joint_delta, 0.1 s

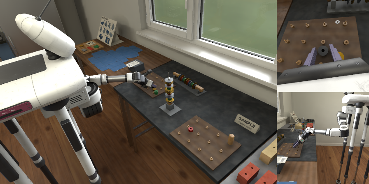R joints -89 82 100 111 138 55 -58, 771 296 29, 66 24 -71, 35 -94 0, 44. Torso joints 678. Base. Camera 167 -838 902, 31 75 -58, 88 -47 -13

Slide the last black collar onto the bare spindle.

R500500500500500500500484 B500500500
